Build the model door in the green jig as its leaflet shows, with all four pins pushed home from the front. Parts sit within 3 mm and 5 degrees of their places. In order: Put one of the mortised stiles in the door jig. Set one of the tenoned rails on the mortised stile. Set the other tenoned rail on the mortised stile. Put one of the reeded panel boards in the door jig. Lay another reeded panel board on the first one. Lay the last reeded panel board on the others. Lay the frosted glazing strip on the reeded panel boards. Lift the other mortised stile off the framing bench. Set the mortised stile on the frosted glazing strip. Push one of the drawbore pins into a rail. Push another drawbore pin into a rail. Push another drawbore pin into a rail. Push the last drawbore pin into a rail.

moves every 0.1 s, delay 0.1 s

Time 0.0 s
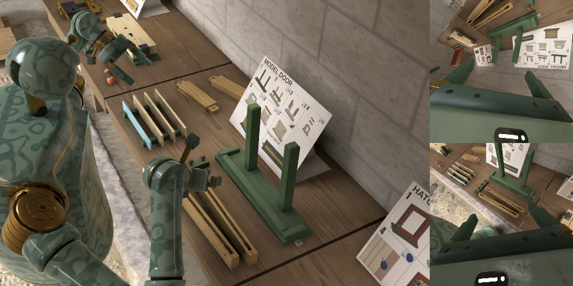C541 R489723482523567571596496473110e471730385 L443730600573562471534504594110e360750599

hold
B502503506
B507512521
B512523539
L501502505 B516530551
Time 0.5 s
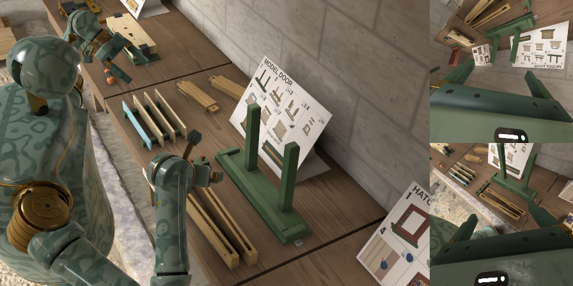C541 R491723487520566572597496476110e475730389 L440729604574562475530503595110e358750600

B516530553
B513525544
B508516527
hold
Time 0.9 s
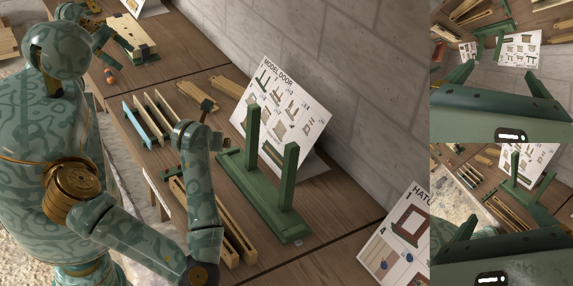C541 R494723515510567574599496490110e492730413 L428730623577562484517504598110e347750606

hold
hold
hold
hold
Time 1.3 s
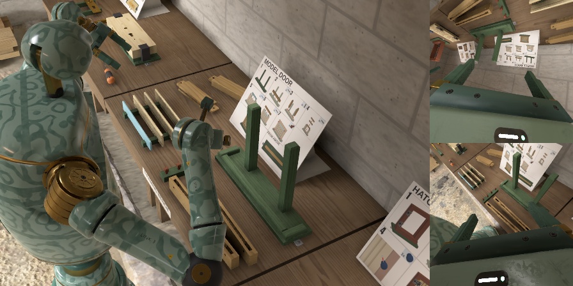C541 R494723515510567574599496490110e494730417 L427730623577562485516504599110e345750607

hold
hold
R500500499 L500500499
R500504500e501500497 L500504500e496500499
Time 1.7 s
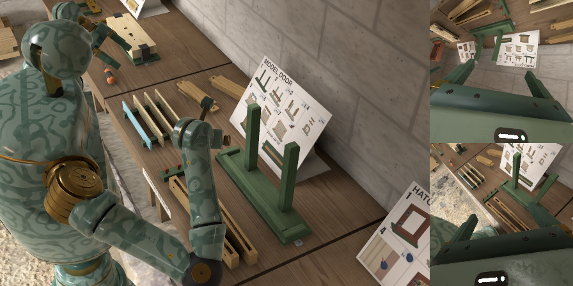C541 R494723515510567574599496490110e494730417 L427730623577562485516504599110e345750607

R500511500e502503495 L500511500e492503498
R500518500e503509494 L500518500e492509497
R501524500e503515494 L501524500e493514495
R501529500e502519494 L501529500500500500500e493517492
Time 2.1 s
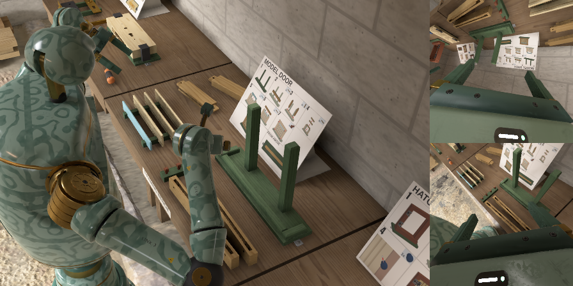C541 R494729515510567574599496490110e495732415 L427735623577562485516504599110e343752606

R500527500500500501500e503520496 L500526500e495517494
R500523500e504519498 L500523500e497517495
R500520500e505517499 L500521500e498516496
R500521500e505518499 L500522500e498517496
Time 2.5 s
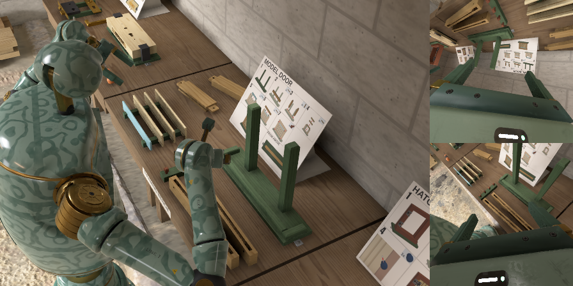C541 R495740515509567574599497490110e496740413 L428746623577562485516504599110e340759603

R500521500e505519499 L499521500e498517496
R499520500e505519499 L499521499e499517496
R499520499e505517499 L500520499e498515495
R499517499e507515500 L500517500e498513497
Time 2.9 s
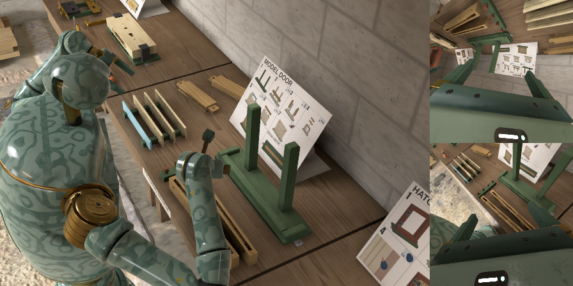C541 R495749515509567574599497490110e498748413 L428755623577562485516504599110e340766601

R499510499500500499500e507510501 L499510500e498510499
R499503500e504503501 L499503500e498504499
hold
L499500499
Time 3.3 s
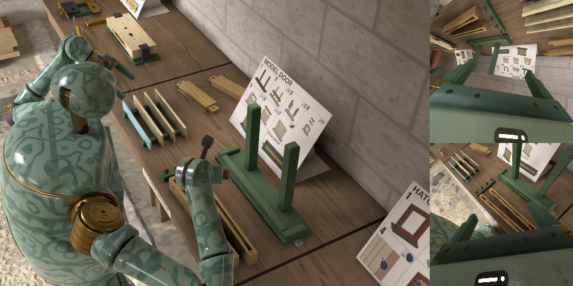C541 R494752515510567574599496490110e501752413 L428759623577562485516503599110e339770601

hold
hold
R503499492501500500460 L504497496496501499460
R506497482502499500460 L509493490491502498460
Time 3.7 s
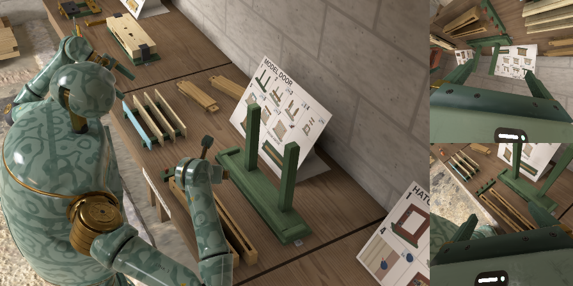C541 R494752515510567574599496490110e500752413 L428759623577562485516504599109e339770600

R510494469507497501460 L516486480484504498460
R515492459512495502483 L521481472478506498484
R516492456514494502500 L520479470476507500500
R514491459515494501500 L516480472478507501500
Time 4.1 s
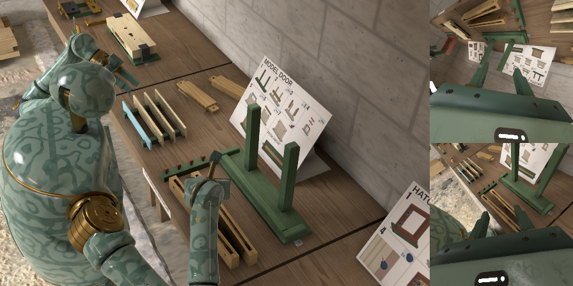C541 R499750501505557582600499495054e488753396 L435753614577553465523528593054e344771607

R513491463515494501500e448475459 L514481475479507502500
R511492469513495501500e460471472 L510484479483506502500
R510493476510496501500e473481482 L506487483487505502500
R507495480509497500500e484504494 L504489486489504502500
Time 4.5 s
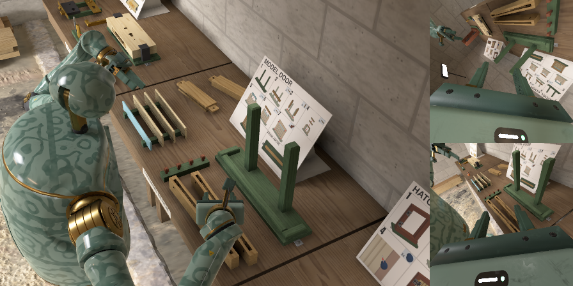C541 R504746487498541591600500502054e467745380 L440745604571543445529553580054e351770616

R507495481508497501500 L504489487490505503500
R507495479508497501500 L504489487490505503500
R508495475509496501500 L505487484488505503500
R512493465511496501500 L507480476480508505500
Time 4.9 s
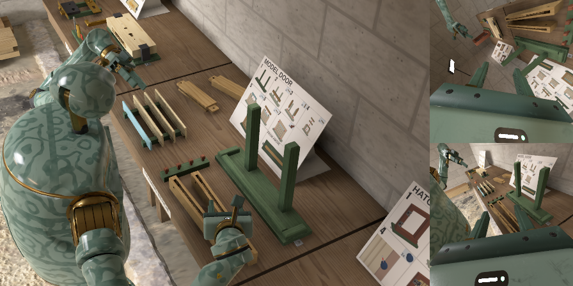C541 R508744478494529595600500507054e462750378 L442741599566537434532565569054e355769620

R514492460512496501500 L509473470474512506500
R511494468508497501500 L511470471470512506500
R506497481504498501500 L513469477468510503500
R502498491 L516471486467507499500e512508503
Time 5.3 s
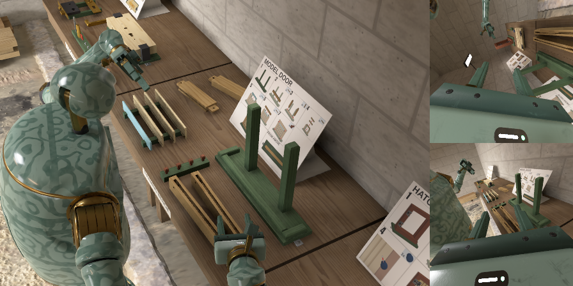C541 R513741464489516598599500511054e459760380 L446730587552513416533588534054e361767626

R501499496 L520474494467503495500e511513499
L526478503468497493500e512521494
L530484511468492492500
L533491519469488492500
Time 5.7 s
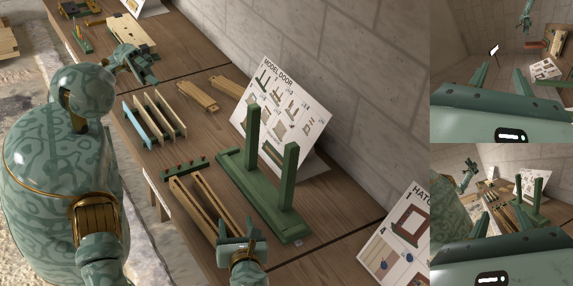C541 R513741462489515598599500511054e459761380 L456719586549471418540591492054e367772626

L536498523470484494500
R500500499 L539506526471482498500
L542514526472481502500
L546524524473480507500
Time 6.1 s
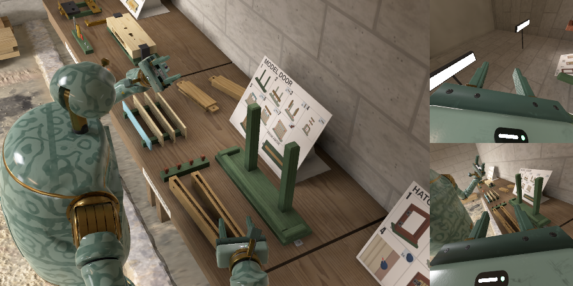C541 R513741462489515598599500511054e459760380 L471720595561438450551579465054e375787618

L549534519474481512500
L550542511477484516500
L550546501480488519500
L548549490482493522500
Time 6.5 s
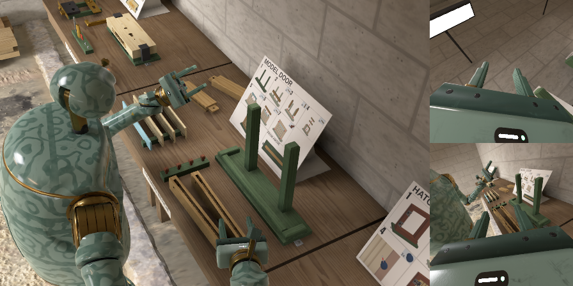C541 R513741462489515598599500511054e459761380 L492734601579440488547572450054e384800606

L545549481484497523500
L541549472487501524500
L537547464490504524500
L533545457491507524500
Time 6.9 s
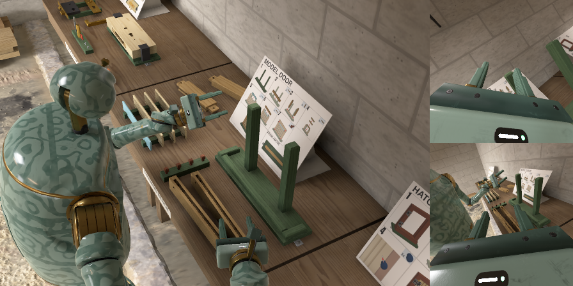C541 R513741462489515598599500511054e459761380 L510754592594467500525571435054e393803603

L529542452492510524500
L524540447494512524500
L519538443495514524500
L514536441496515524500
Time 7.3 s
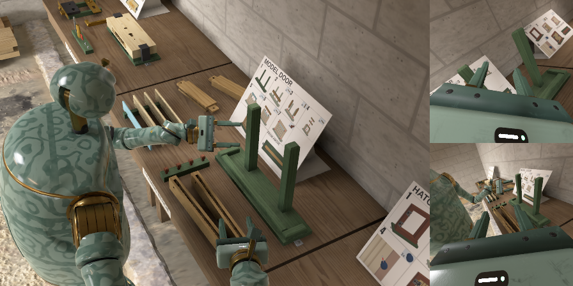C541 R513741462489515598599500511054e459761380 L522771571599498488492567426054e406801607

L509535439497517525500
L503535439498518526500
L497534440500518527500
L490533445502518528500
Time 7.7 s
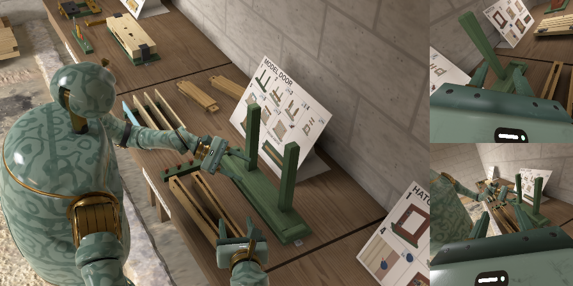C541 R513741462489515598599500511054e459761380 L525785545588530464453553429054e422797607

L486532452503517529500
L482531463505514531500
L480529474508512531500
L479527488512509531500
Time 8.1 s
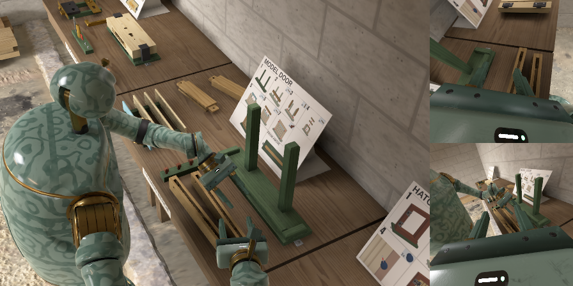C541 R513741462489515598599500511054e459761380 L519799527559564451422530445054e438790604

L481523502514505530500
L484516515517501528500
L488510521517499524500
L493504519514498517500
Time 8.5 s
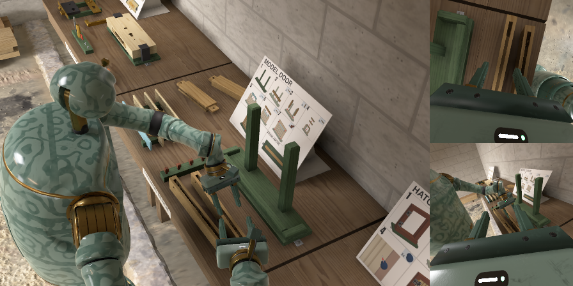C541 R513741462489515598599500511054e459761380 L511808529525590465411506454054e452779602

L496501514509498510500
L498499508505499505500
L499499504
L500500502501500501500
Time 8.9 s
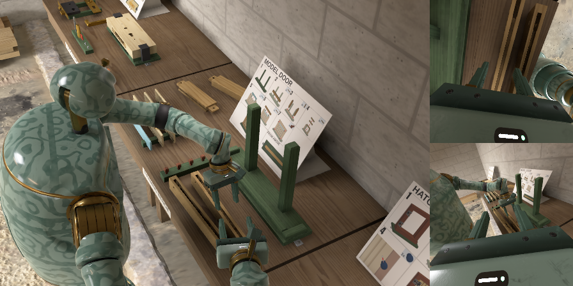C541 R513741462489515598599500511054e459761380 L510809534513596476412500452054e457772602

hold
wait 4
R499499501
hold
hold
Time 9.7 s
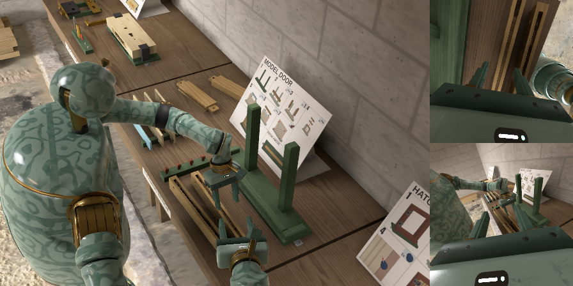C541 R513741462489515598599500511054e459761380 L510809534512596476412500452054e458771602

hold
L499505498500501500500
L499511495
L499517493500502500500
L499520493500502500500
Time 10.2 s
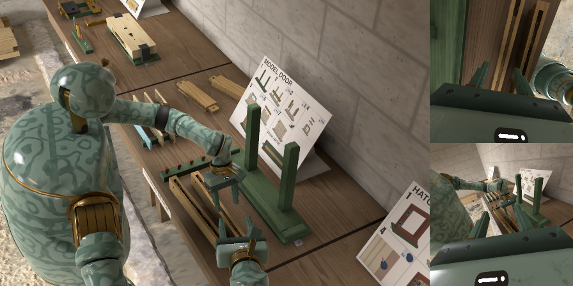C541 R513741462489515598599500512054e459761380 L510811533512596476412499453054e457773601

L499523496
L499523499e492516494
L500520500
L500515500
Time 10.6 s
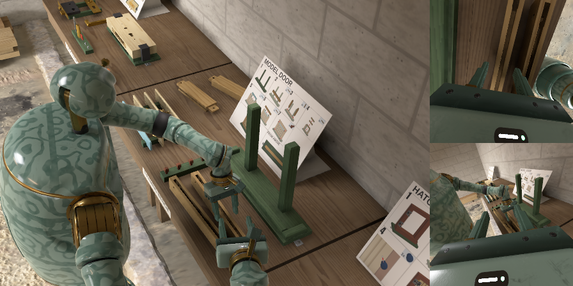C541 R513741462489515598599500511054e459761380 L510820531511596476411499455054e455778598

L500511500
L499509500500500500460
L499505500500500500460
L500501500500500500464
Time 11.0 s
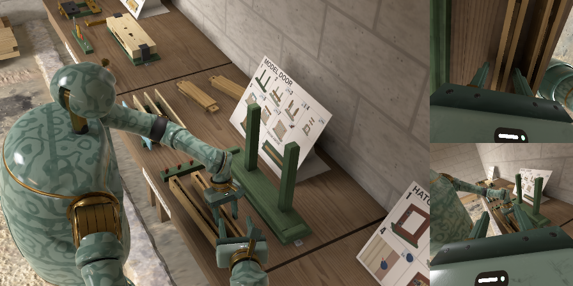C541 R513741462489515598599500511054e459761380 L510826531511596476411499455036e454781597

hold
hold
L500497500
L500493501
L502484503
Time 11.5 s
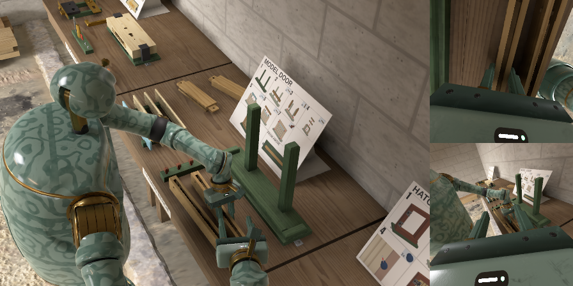C541 R513741462489515598599500511054e459761380 L510826531511596476411499455028e454781597

L507477507
R499499500 L519474519
L531476532
L540481541
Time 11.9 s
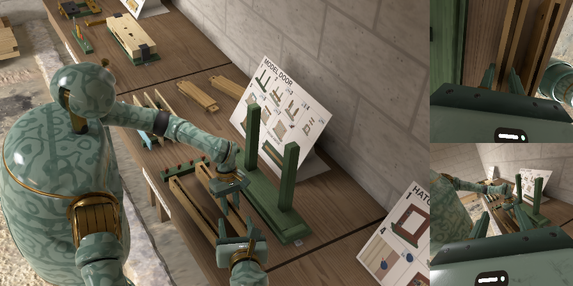C541 R513741462489515598599500511054e459761380 L515817537511596476411499455028e456776599

L543486544
L543490542
L539494537501499499500
L529499526
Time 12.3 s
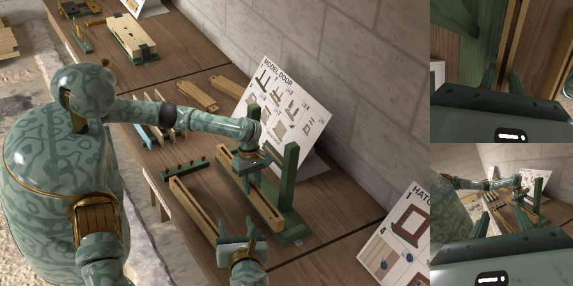C541 R513741462489515598599500511054e459761380 L533813554510596475411498455028e461768599

L518502515
L509502507
L504500503
hold
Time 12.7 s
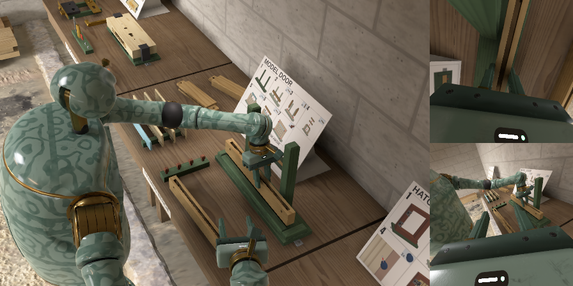C541 R513741462489515598599500511054e459761380 L541814560511596476411499455028e465765595

L500499501
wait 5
L498499500
hold
hold
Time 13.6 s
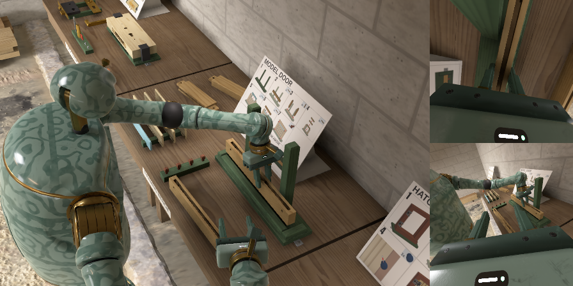C541 R513741462489515598599500511054e459761380 L541814560512596476411500455028e465765595

hold
L502503501
L503508501
L503510501
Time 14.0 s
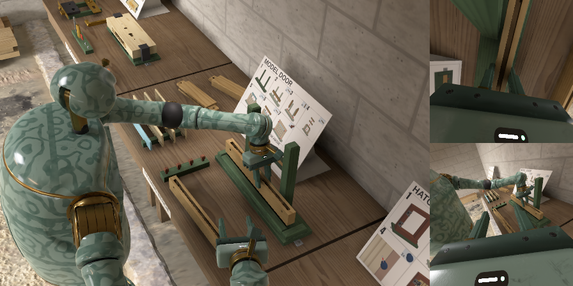C541 R513741462489515598599500511054e459761380 L541814560511596476411499455028e465765595

L502509501
L500509500
L499509501
L499509500
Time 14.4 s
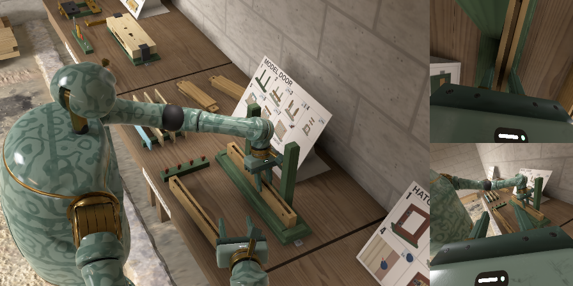C541 R513741462489515598599500511054e459761380 L542819561512596476411500455028e465766593

L499507500
L499504500
hold
hold
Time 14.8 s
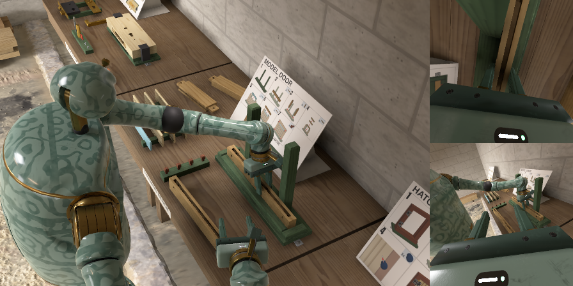C541 R513741462489515598599500511054e459761380 L542822561511596476411500455028e465767592

L499501499500500500520
hold
L500500500
hold
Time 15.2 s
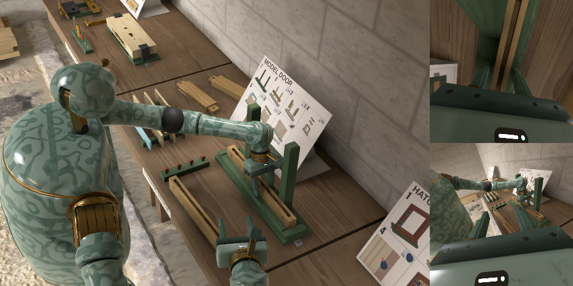C541 R513741462489515598599500512054e459761380 L542823560511596476411500455048e465767592

L500494500
L499485500
L497476500
L494471498
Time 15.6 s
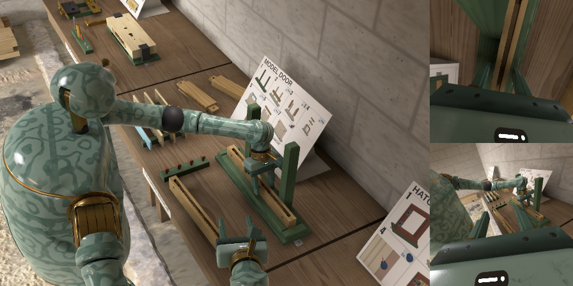C541 R513741462489515598599500512054e459761380 L542820561512596476411500455048e465767593

L485470492
L470472483
L456478477
L449485474
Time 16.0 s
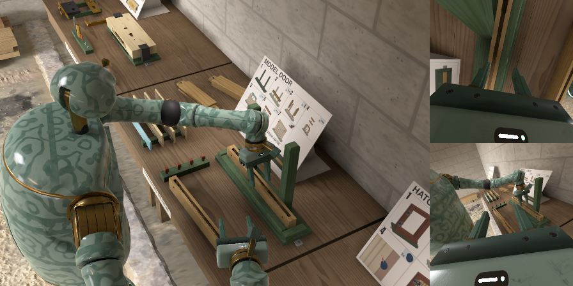C541 R513741462489515598599500512054e459761380 L536808557512596477411500455048e463765599

L452491477
L462495484
L470493498
L474486515
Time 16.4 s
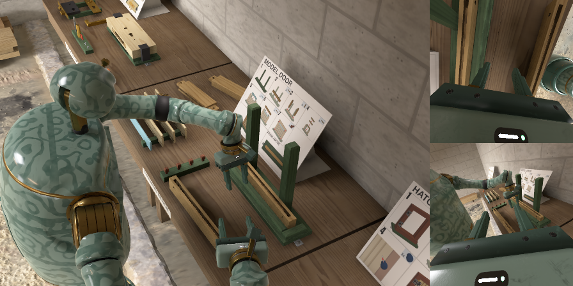C541 R513741462489515598599500512054e459761380 L517803549513596477411501454048e456767608

L474478532e479489530
L474472544
L473470551
L475468554
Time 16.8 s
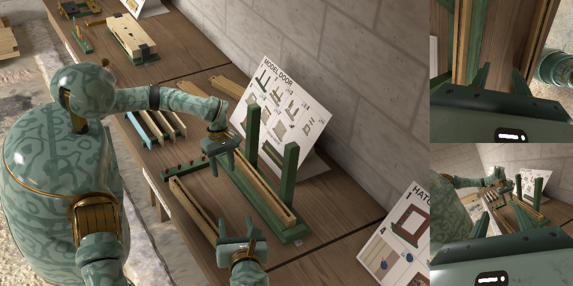C541 R513741462489515598599500512054e459761380 L507795560512596476411500455048e448763620

L476468554
L477468554
L477469553e464479523
L478471550
